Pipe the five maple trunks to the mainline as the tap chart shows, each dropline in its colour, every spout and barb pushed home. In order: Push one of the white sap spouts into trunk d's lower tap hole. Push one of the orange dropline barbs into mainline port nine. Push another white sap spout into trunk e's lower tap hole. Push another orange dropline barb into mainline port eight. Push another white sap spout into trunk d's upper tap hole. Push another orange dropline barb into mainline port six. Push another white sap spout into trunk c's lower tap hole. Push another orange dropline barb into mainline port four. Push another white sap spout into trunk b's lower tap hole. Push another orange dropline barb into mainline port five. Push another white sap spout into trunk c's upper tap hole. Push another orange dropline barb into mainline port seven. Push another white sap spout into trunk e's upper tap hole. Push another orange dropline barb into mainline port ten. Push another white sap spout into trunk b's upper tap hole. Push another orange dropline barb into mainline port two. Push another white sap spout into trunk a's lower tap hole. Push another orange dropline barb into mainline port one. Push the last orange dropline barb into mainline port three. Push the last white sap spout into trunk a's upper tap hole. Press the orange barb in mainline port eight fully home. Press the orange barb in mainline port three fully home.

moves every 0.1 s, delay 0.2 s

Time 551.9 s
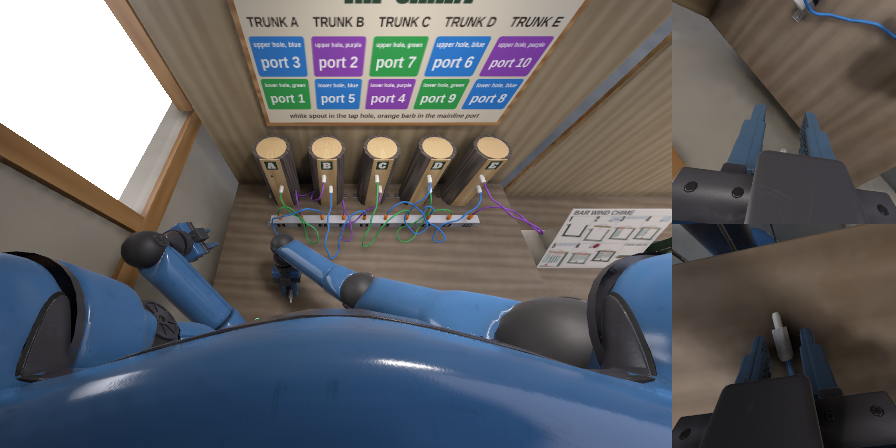C562 R456718289501586450400500498025e515636275 L404655317498587550554543427036e449650240 E500562

hold
hold
R500489500
R500478500500501500500
R500470500501504499500
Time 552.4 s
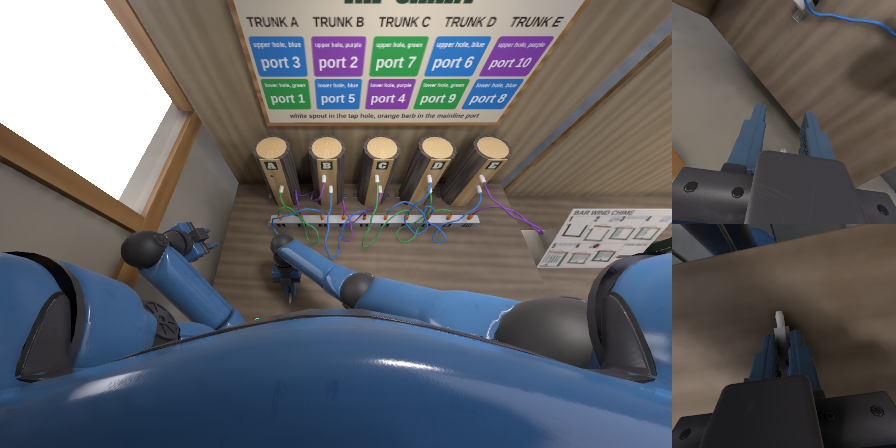C562 R456718289501586450400500498014e515636275 L404655317498587550554543427036e449650240 E500562

R501463500502508497500
R500455503504513495500
R499452505506519493500
R499460510506523492500
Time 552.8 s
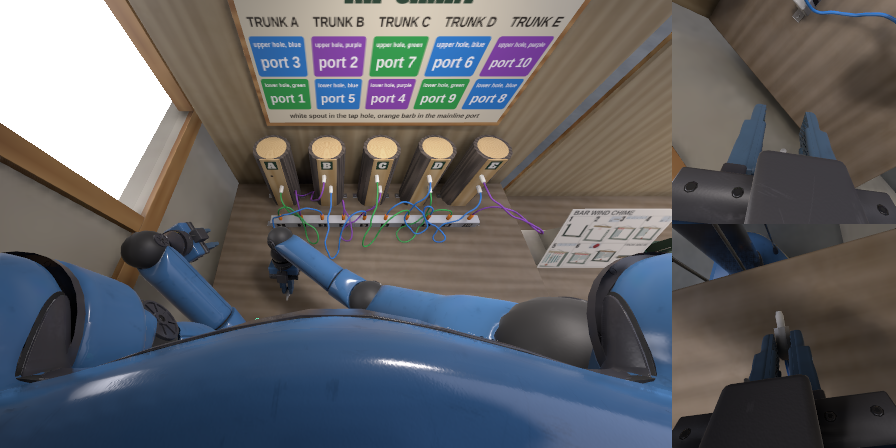C562 R457703289499588453400503507014e520640271 L404655317498587550554543427036e449650240 E500562

R498472516506525492500
R498482520507526493500
R498488522507527494500
R499492522506527496500
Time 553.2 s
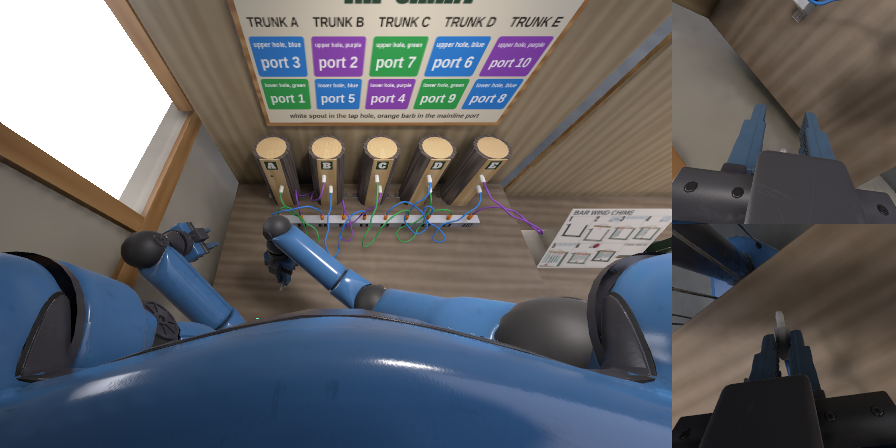C562 R456688295494593463410511541014e523642269 L404655317498587550554543427036e449650241 E500562

R499493522506527497500
R499493522506527497500
R498493523506527498500
R498493523505528499500
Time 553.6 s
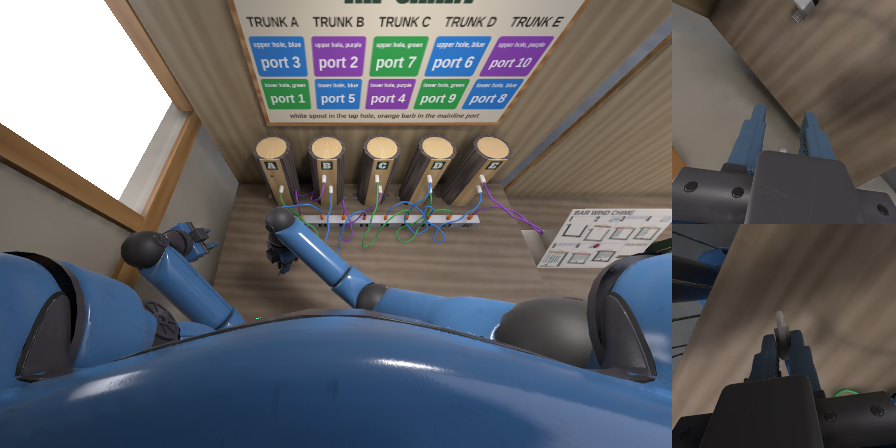C562 R455684305487596476435510575014e524642269 L404655317498587550554543427036e449650240 E500562

R499493523504528500500
R499493523504528501500
R499492522503527501500
R499492522503527502500
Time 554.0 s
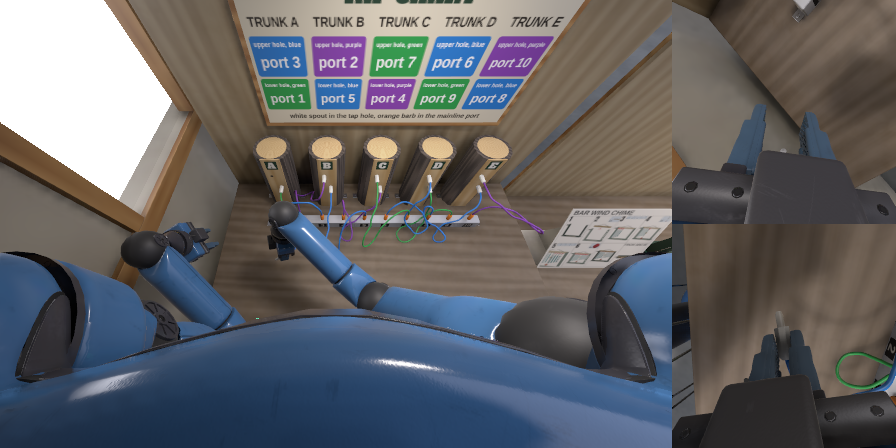C562 R454681315481598490472505596014e525642270 L404655317498587550554543427036e449650240 E500562

R498492522503528504500
R499493522503528505500
R499492523502527505500
R499492523501527506500
